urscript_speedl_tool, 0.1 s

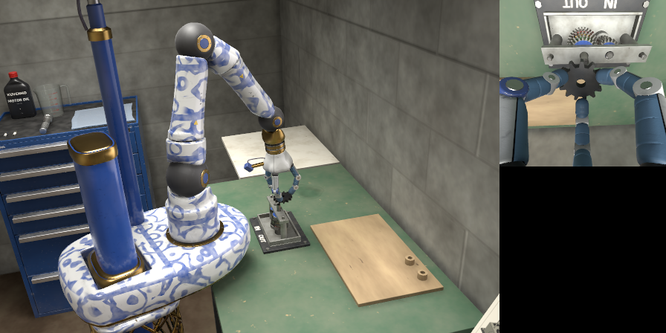R 50 731 1367, 9 99 6, 30 -9 95, 39, tips 0 -28 146, 24 12 146, -24 13 146. Base. Camera 891, -3 42 91, 100 7 0

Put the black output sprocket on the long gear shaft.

speedl(in_tool([0.033, -0.001, 0.033, 0.17, 0.14, 0.01]), a=5)
rq_move(211)
set_thumb([0.000, 0.000, 0.000])
set_index([0.000, 0.000, 0.000])
set_middle([0.000, 0.000, 0.000])
set_base([0.000, 0.000, 0.00])
